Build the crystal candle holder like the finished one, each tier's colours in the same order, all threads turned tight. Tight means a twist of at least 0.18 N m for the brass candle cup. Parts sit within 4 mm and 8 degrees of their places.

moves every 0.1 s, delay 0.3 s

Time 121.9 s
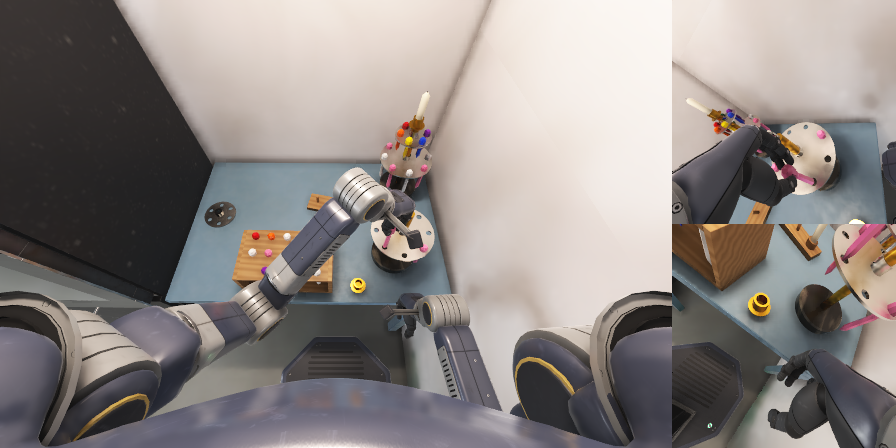C559 R548684280500591458500542591041t515519624i524575626m507574625r490540566l478539560e556619201 L534634327500600500424500435014t516469624i524441626m506439625r490457556l478458551e461628276 E500559

L499535499
L499525499
L499515499
L499506499
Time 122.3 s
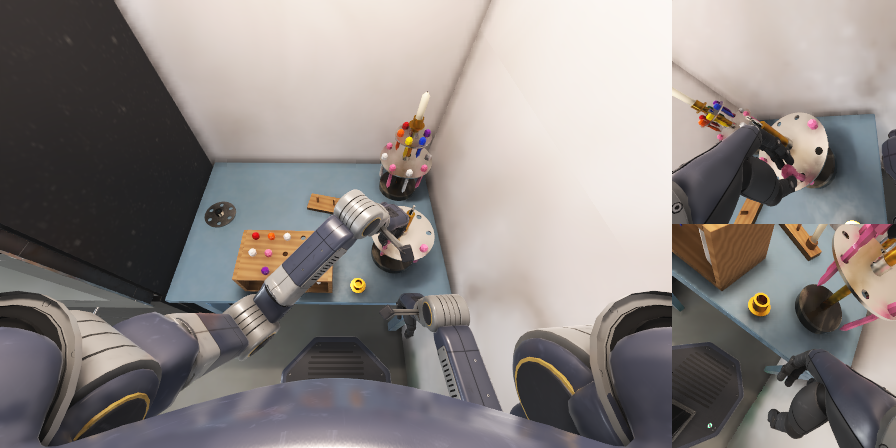C559 R548684280500591458500542591041t515519624i524575626m507574625r490540566l478539560e556619201 L534648327500600500424500435014t516469624i524441626m506439625r490457556l478458551e458631269 E500559

hold
hold
hold
hold
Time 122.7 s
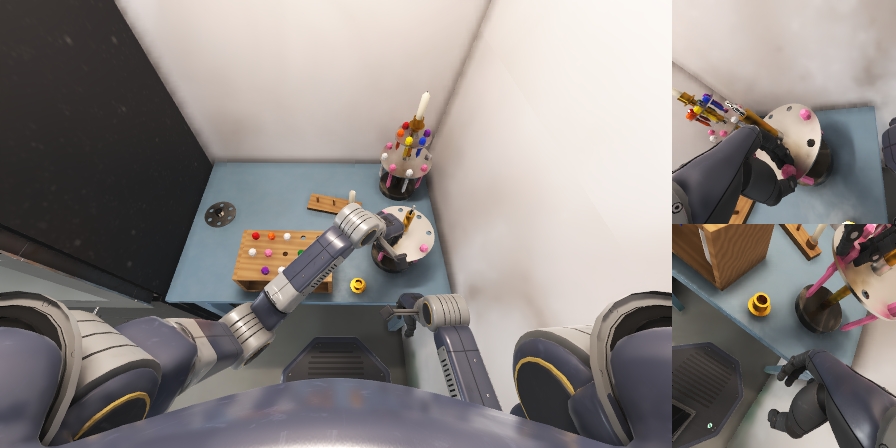C559 R548684280500591458500542591041t515519624i524575626m507574625r490540566l478539560e556619201 L534656327500600500424500435014t516469624i524441626m506439625r490457556l478458551e456632266 E500559

Lt500496499i499503499m500502499
L500500499500501499500t500501500i500501500m500501500
Lt500501500i500498500m500498500
L499499499500501500500t500502500i500497500m500497500
L499499499500502500500t500503500i500496500m500496500
L499498499t500506500i500491500m500493500r500501502l500501501
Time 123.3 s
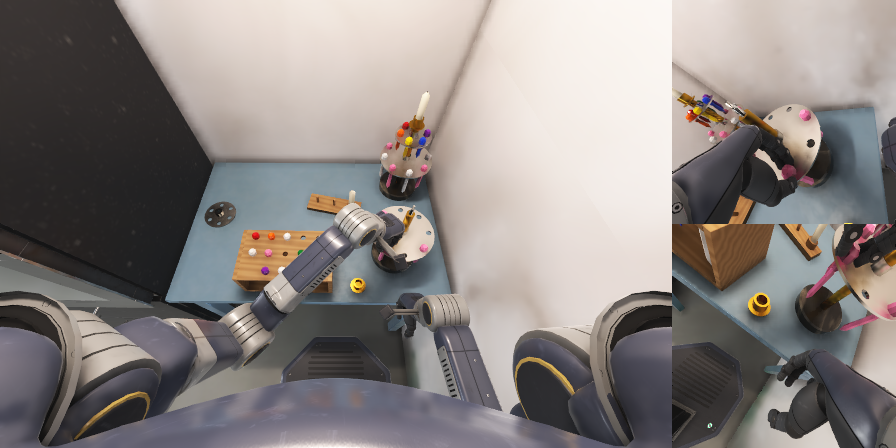C559 R548684280500591458500542591041t515519624i524575626m507574625r490540566l478539560e556619201 L534656327501600500423501436016t516470625i524440626m507439625r490457556l478458551e456632266 E500559

L499491499500501500500t500504500i500493500m500495501r500502505l501503503
L498482499r500501504l501502505
L489479499r500503504
L477480499t499500500r500502504l500500502
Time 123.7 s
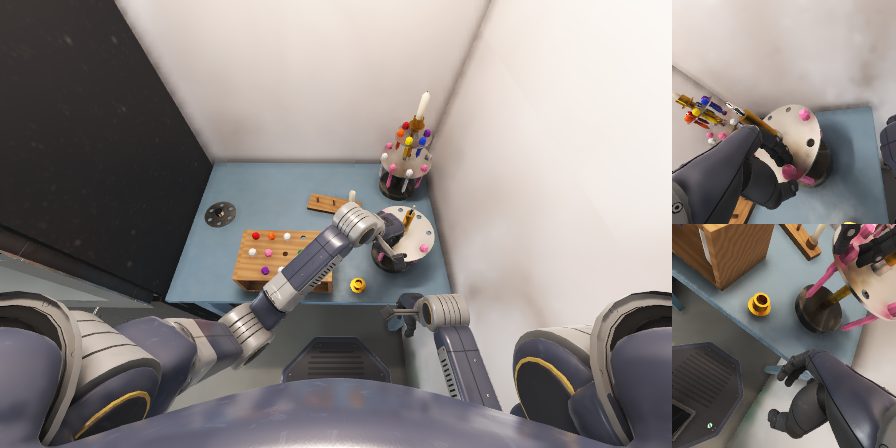C559 R548684280500591458500542591041t515519624i524575626m507574625r490540566l478539560e556619201 L534656327501600500422500437027t516475625i524433626m507432625r490457557l478459552e456632266 E500559

L460487499l500500502
L447494498500499500500r500500502
L440499498r500500502l500500502
L439502499
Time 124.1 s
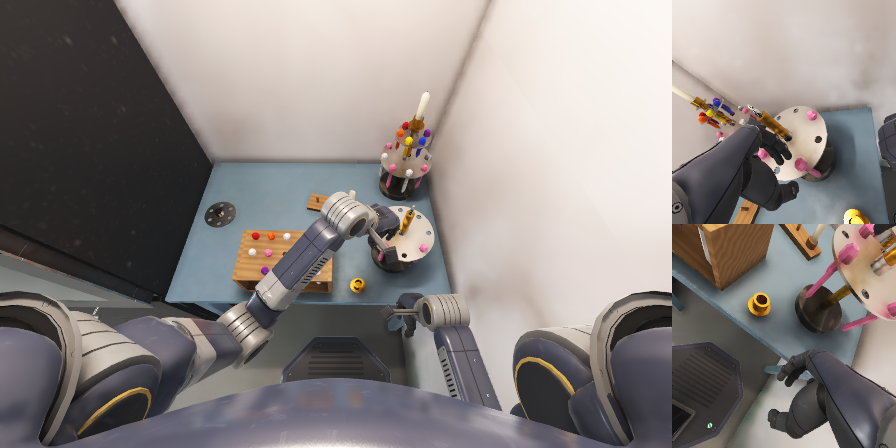C559 R548684280500591458500542591041t515519624i524575626m507574625r490540566l478539560e556619201 L527647327501600500422501438030t515476625i524431626m507431626r490460563l479461556e455632267 E500559

L439505499500499501500l500500502
L440507499r500499501
L440508499
L440509499
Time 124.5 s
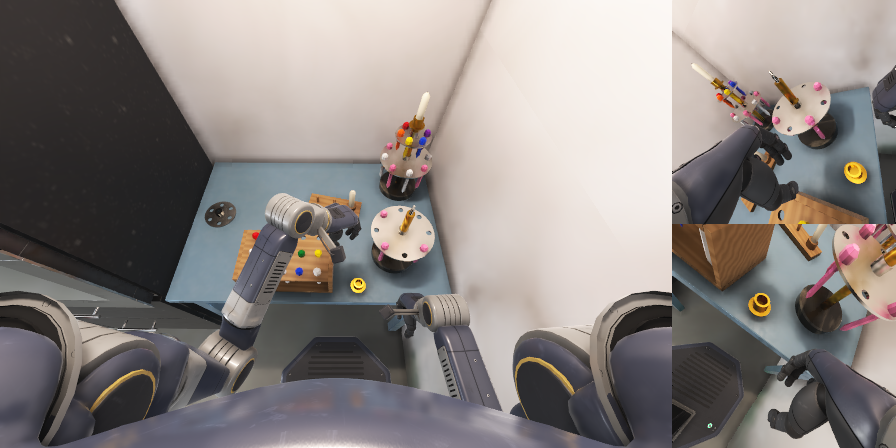C559 R548684280500591458500542591041t515519624i524575626m507574625r490540566l478539560e556619201 L502648327501600500423501437030t515476625i524431626m507431626r490460565l478461558e449635255 E500559

L440511499500499501500
L441512500
L446513499
L454513499
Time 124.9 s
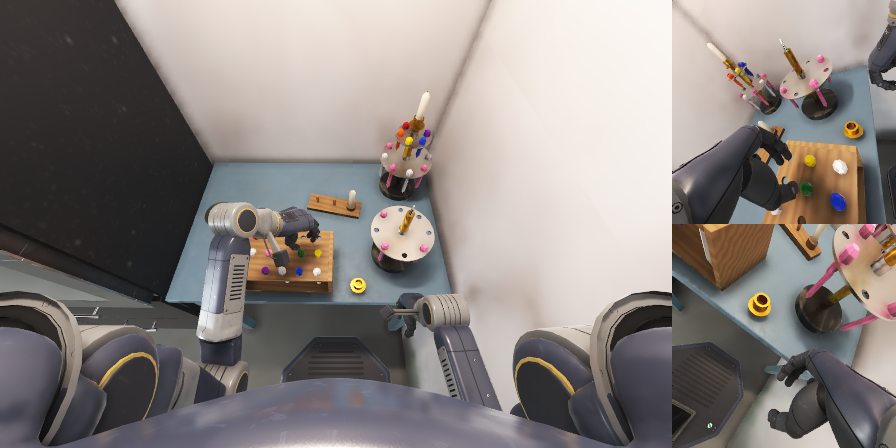C559 R548684280500591458500542591041t515519624i524575626m507574625r490540566l478539560e556619201 L475652326501600500423501436030t515476625i524431626m507431626r490460566l478461560e447635245 E500559

L469513500501499501500
L483512500
L493507499
hold
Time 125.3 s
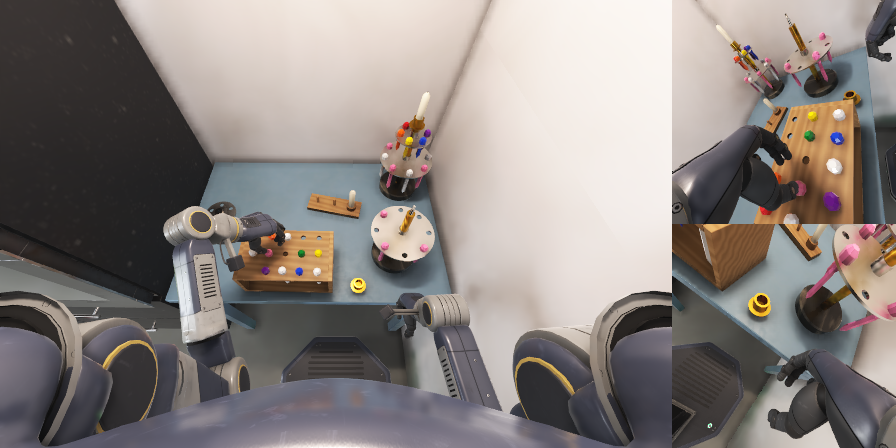C559 R548684280500591458500542591041t515519624i524575626m507574625r490540566l478539560e556619201 L453657326501600500424500435030t515476625i524431626m507431626r490460566l478461560e449635244 E500559

hold
hold
hold
hold
hold
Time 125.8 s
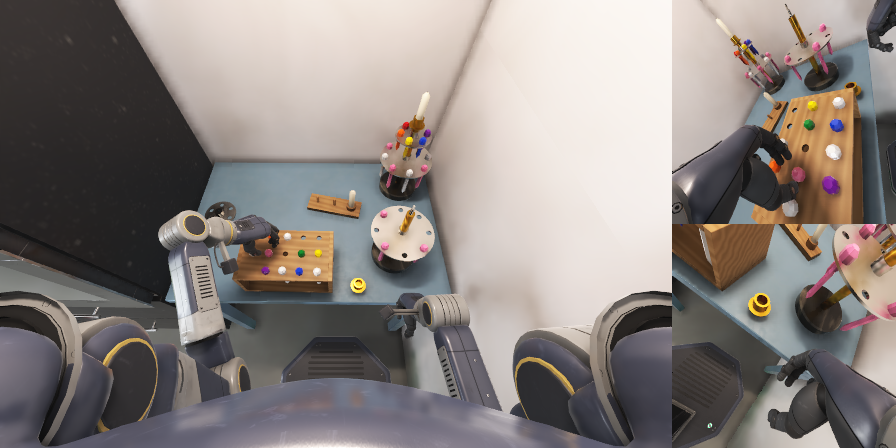C559 R548684280500591458500542591041t515519624i524575626m507574625r490540566l478539560e556619201 L450660326500600500424500435030t515476625i524431626m507431626r490460566l478461560e449635244 E500559

hold
hold
L501500499
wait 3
L500507498500497500500
L501514497500493500500
L501515497
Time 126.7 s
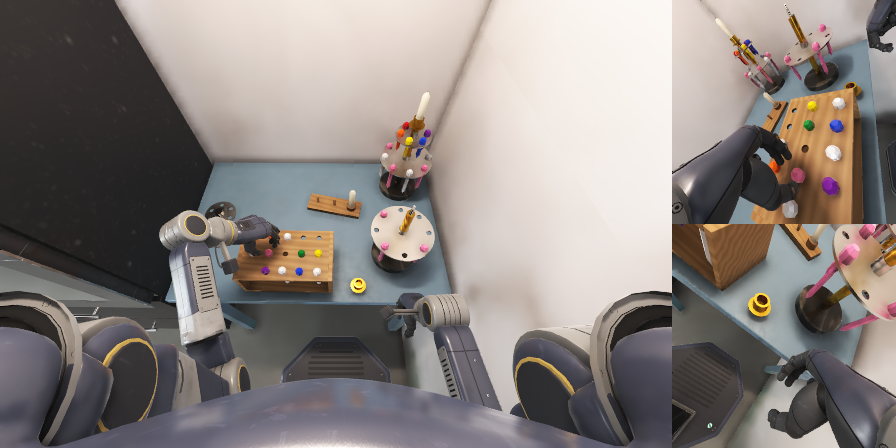C559 R548684280500591458500542591041t515519624i524575626m507574625r490540566l478539560e556619201 L451660326500600500424500435030t515476625i524431626m507431626r490460566l478461560e449635243 E500559

L500512498500498500500
hold
hold
L500500500
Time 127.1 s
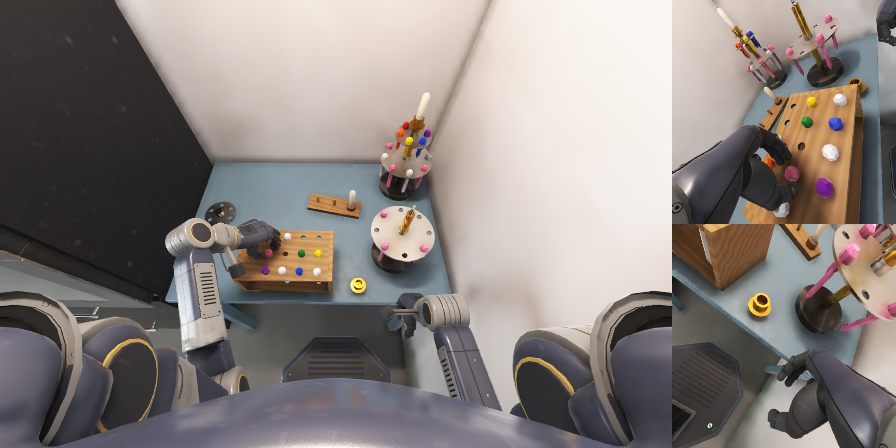C559 R548684280500591458500542591041t515519624i524575626m507574625r490540566l478539560e556619201 L451665326500600500428500430030t515476625i524431626m507431626r490460566l478461560e450635240 E500559

hold
Lt500495500i500506500m500505500
Lt500494500i500507500m500506500
Lt500494500i500507500m500506500
Lt500495500i500507500m500506500
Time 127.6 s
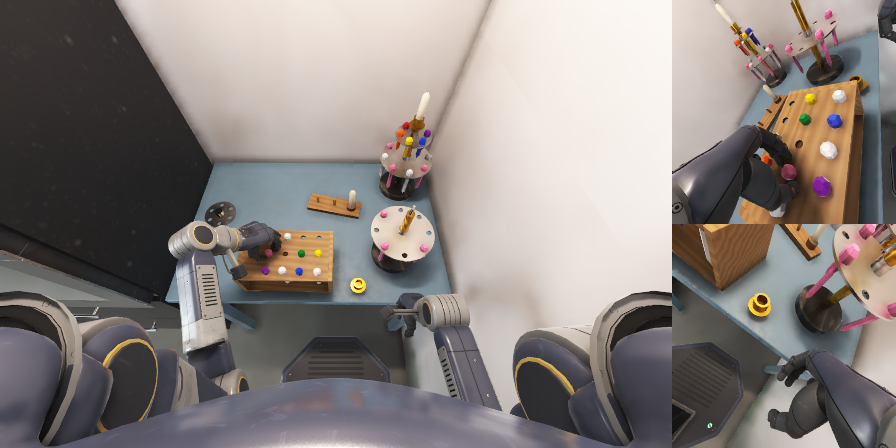C559 R548684280500591458500542591041t515519624i524575626m507574625r490540566l478539560e556619201 L451667326500600500429500430030t515476625i524431626m507431626r490460566l478461560e450635239 E500559

Lt500495500i500507500m500506500
Lt500500499m500501499
Lt501494498i499503498m500502498
Lt501489497i499504498m499504498r500500497l501500498
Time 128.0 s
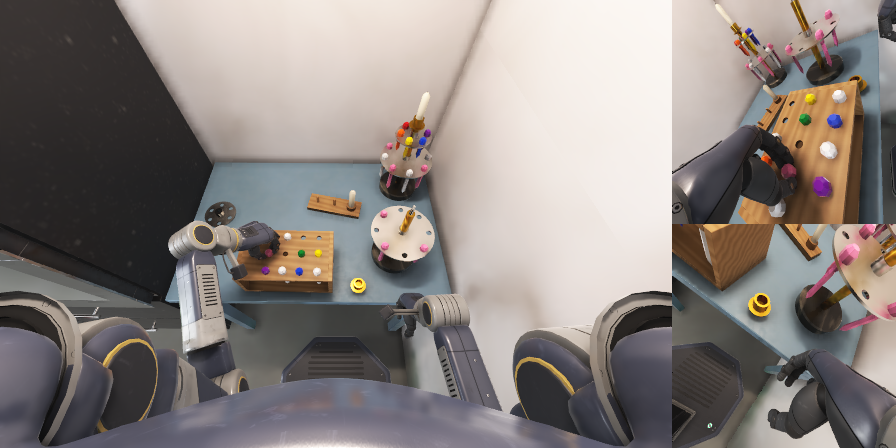C559 R548684280500591458500542591041t515519624i524575626m507574625r490540566l478539560e556619201 L451666326500600500429500430017t515470625i524439626m507437626r490460566l478461560e450635239 E500559

L500499499t501487497
L500496499i499505498r500500497l501499497
L500493499m500505498r500500497
L500492499i498506498r500500497l501500498
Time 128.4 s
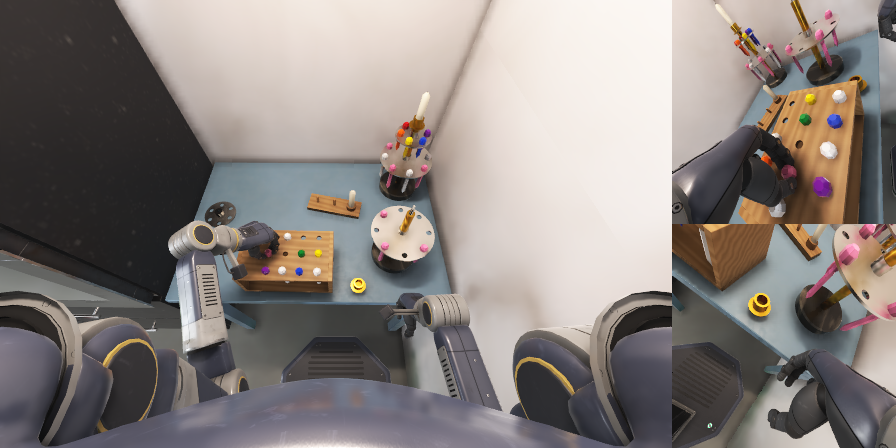C559 R548684280500591458500542591041t515519624i524575626m507574625r490540566l478539560e556619201 L451666326500600500429500430015t515469624i524441626m506439625r490460565l479461559e450635239 E500559

L500492499r500500497l500500498
L500493499
L500494499i499507498r500500497l500500498
L500494500t502489497m500506498l500499498
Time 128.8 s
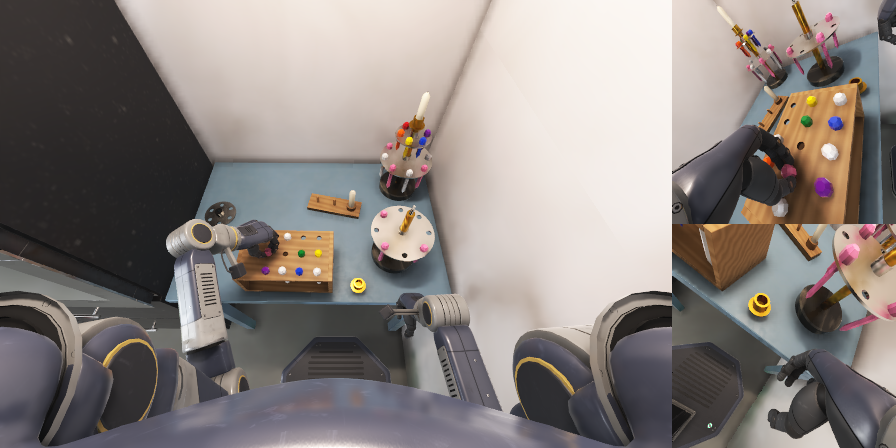C559 R548684280500591458500542591041t515519624i524575626m507574625r490540566l478539560e556619201 L451664326500600500429500430014t515468624i524440626m506439626r490460561l479460556e450635240 E500559

L500494500r500499498l500499498
L500493499t502488497l500499498
L500492499
L500489499r499499499l500499499
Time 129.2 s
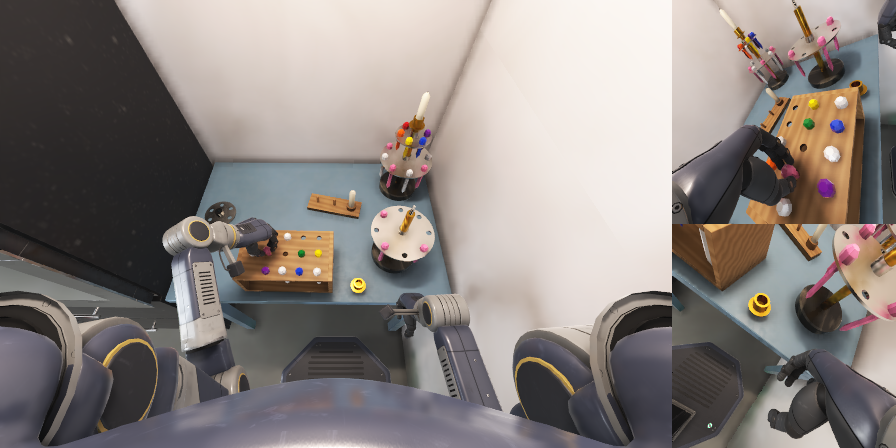C559 R548684280500591458500542591041t515519624i524575626m507574625r490540566l478539560e556619201 L451662326500600500429500430014t515468624i524441626m506439626r491460558l479460553e450635241 E500559

L500486499
L500481499
L500477499t501488496r500499499
L500473499
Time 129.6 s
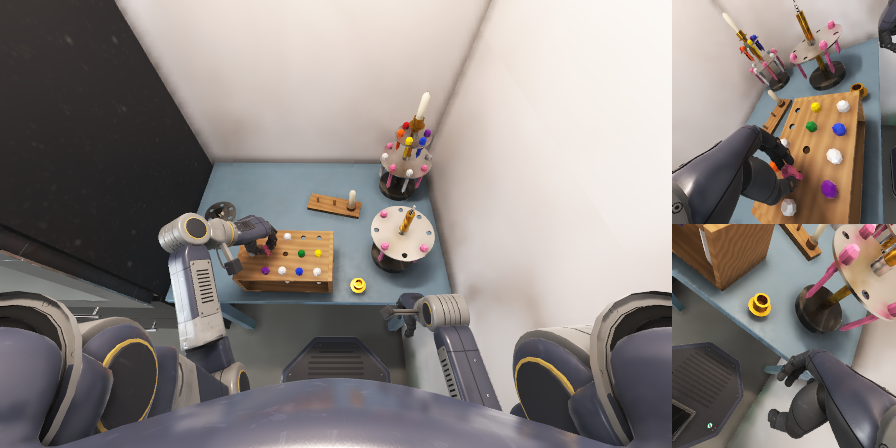C559 R548684280500591458500542591041t515519624i524575626m507574625r490540566l478539560e556619201 L451658326500600500429500430014t515468625i524441626m506439626r490459557l478459551e449635242 E500559

L501471499
L503470500500501500500
L509471501500502500500
L527475506499503500500
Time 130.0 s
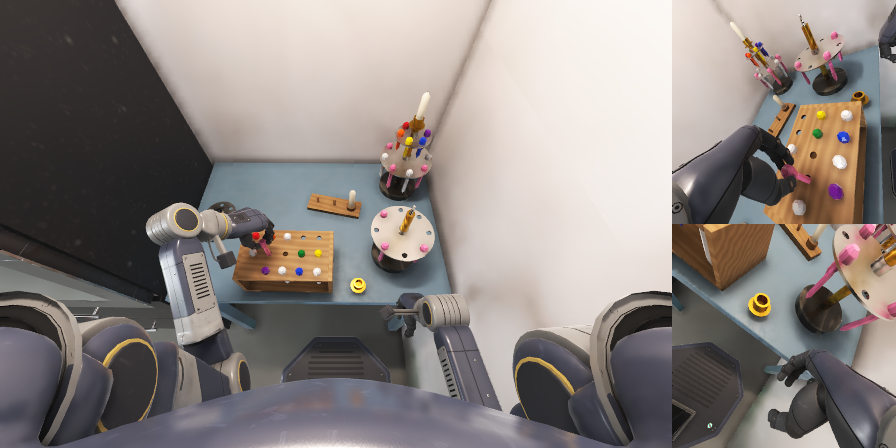C559 R548684280500591458500542591041t515519624i524575626m507574625r490540566l478539560e556619201 L451648326500600500429500430014t515468624i524441626m506439626r490458556l478458551e448635246 E500559

L545480510499505500500
L557484512500507500500
L562487513500509499500
L564490514500510499500
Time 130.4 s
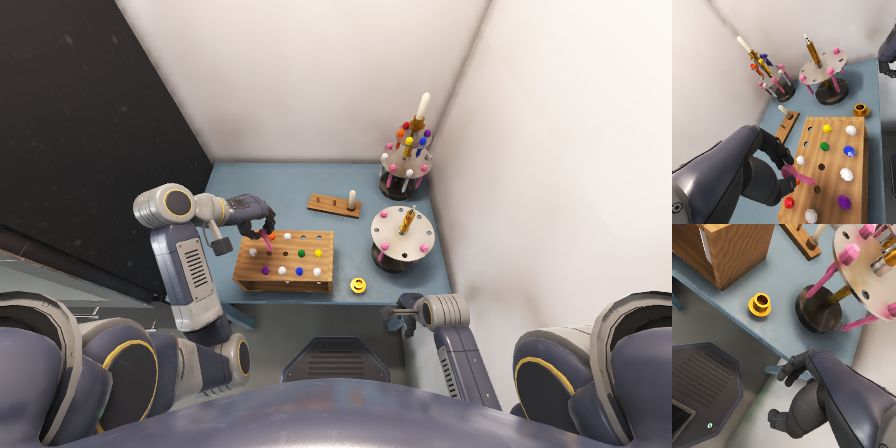C559 R548684280500591458500542591041t515519624i524575626m507574625r490540566l478539560e556619201 L456636327500600500427500432014t515468624i524441626m506439626r490457556l478458551e447634256 E500559

L564491514501511500500
L564493514501511500500
L564494514500512499500
L564495514500512499500
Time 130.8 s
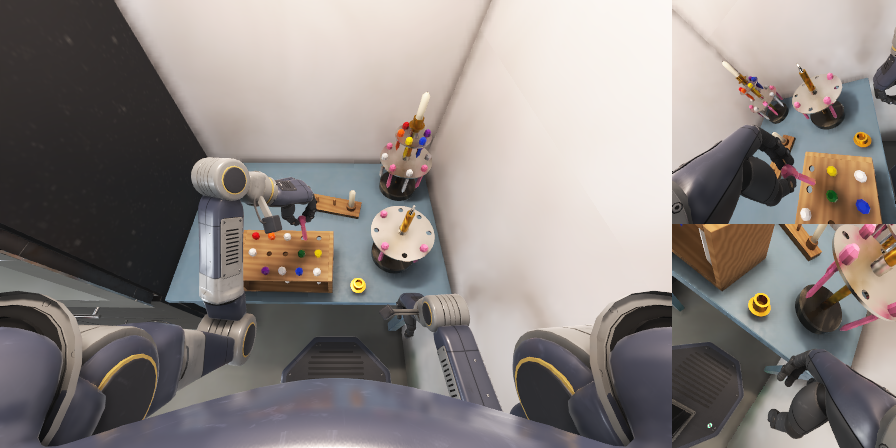C559 R548684280500591458500542591041t515519624i524575626m507574625r490540566l478539560e556619201 L482631333500600499419499441014t515468624i524441626m506439626r490457556l478458551e448632267 E500559

L564495514501512499500
L564496514501511499500
L563497515501511499500
L563498515501510499500
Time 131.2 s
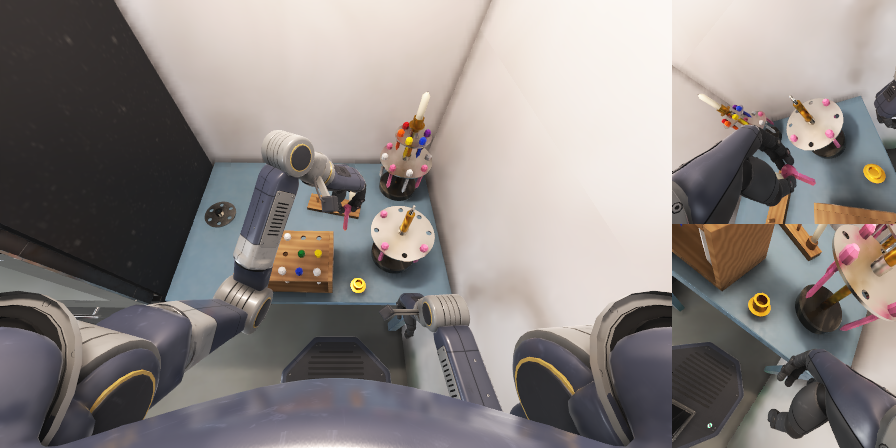C559 R548684280500591458500542591041t515519624i524575626m507574625r490540566l478539560e556619201 L511628340499600499410499457014t515468624i524441626m506439626r490457556l478458551e456626282 E500559

L563499515500509499500
L558501514500508499500
L551502512501506498500
L535506509501503498500
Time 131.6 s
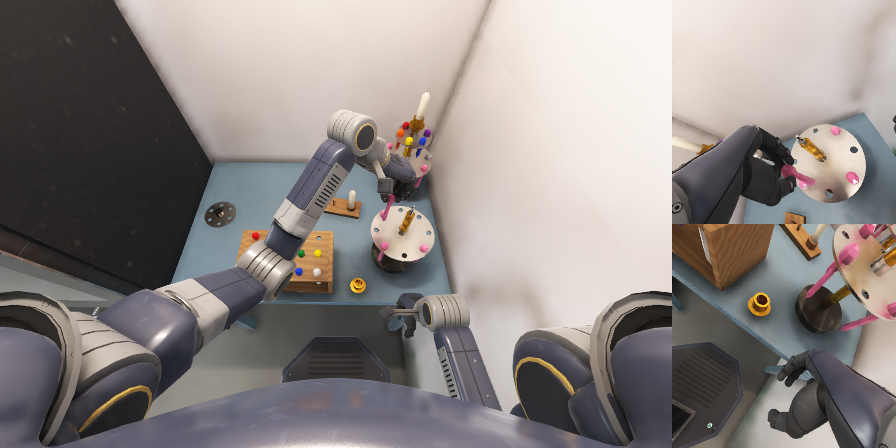C559 R548684280500591458500542591041t515519624i524575626m507574625r490540566l478539560e556619200 L539627346499600500404499472014t515468624i524441626m506439626r490457556l478458551e468614294 E500559

L519508505501501499500
L507505503
hold
hold
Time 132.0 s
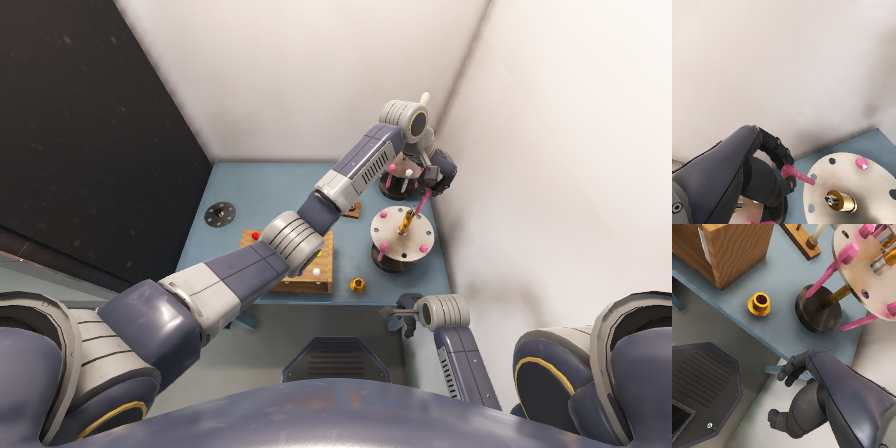C559 R548684279500591458500542591041t515519624i524575626m507574625r490540566l478539560e555619200 L561628351499600499402499481014t515468624i524441626m506439626r490457556l478458551e481601300 E500559

L498500499
hold
hold
hold
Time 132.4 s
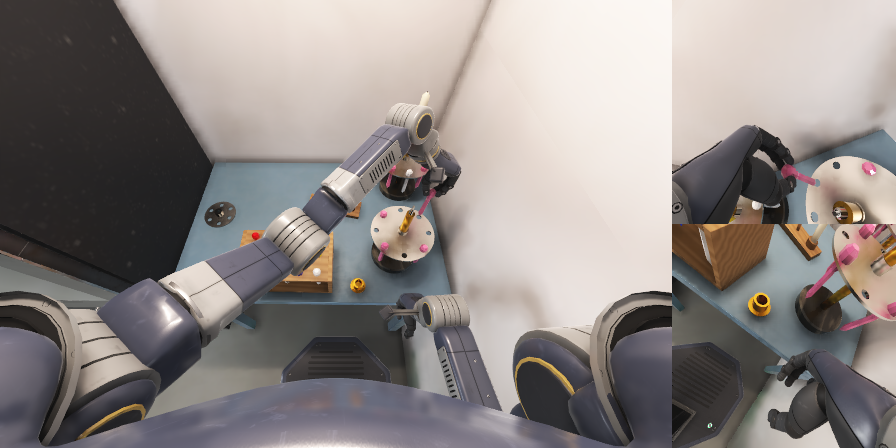C559 R548684279500591458500542591041t515519624i524575626m507574625r490540566l478539560e556619200 L563629352500600500402500482014t515468624i524441626m506439626r490457556l478458551e483599300 E500559

hold
hold
L498499499
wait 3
L498504498500500499500
L498509497500500498500
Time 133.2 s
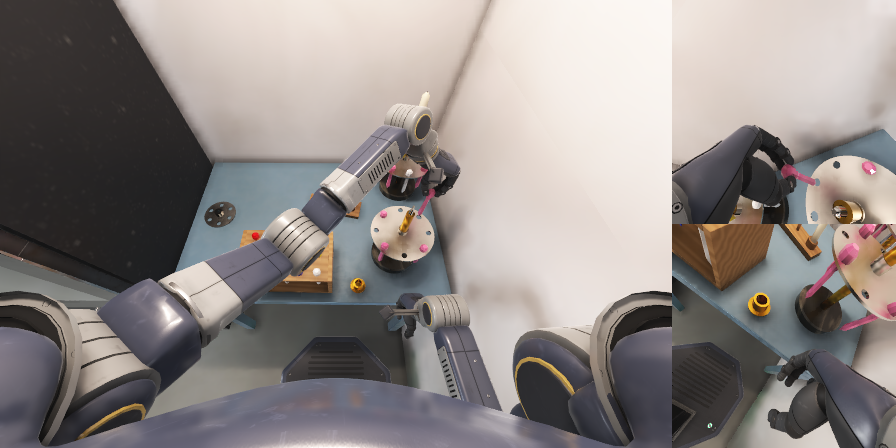C559 R548684279500591458500542591041t515519624i524575626m507574625r490540566l478539560e556619200 L563630352500600500402500482014t515468624i524441626m506439626r490457556l478458551e482600300 E500559

L498514497
L499517498
L499528499
L499537499
